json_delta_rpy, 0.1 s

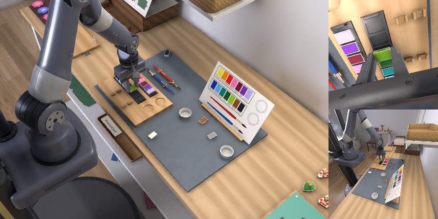R 422 108 53, 0 0 -100, -100 -2 0, 29. Base. Camera -35 -754 1056, 37 53 -76, 81 -59 -1

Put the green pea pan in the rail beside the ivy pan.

{"arm": {"position": {"x": 0.0, "y": -0.1, "z": -3.9}, "grip": 0.21}}
